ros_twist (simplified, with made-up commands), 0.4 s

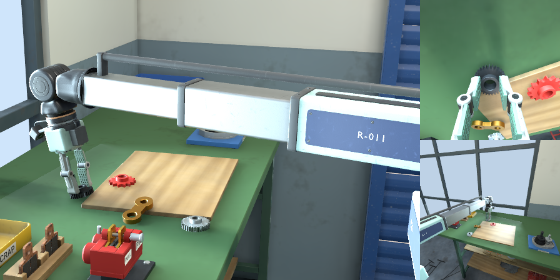R 837 -207 853, -22 -1 -98, -30 -95 8, 28. Base. Camera 283 982 1350, 21 -93 -29, -97 -22 2

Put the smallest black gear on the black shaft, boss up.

twist: {linear: {x: -0.039, y: -0.106, z: 0.148}, angular: {x: 0.01, y: -0.04, z: 0.00}}
gripper: {position: 0.018}
cmd_vel: {linear: {x: 0.000, y: 0.000}, angular: {z: 0.000}}
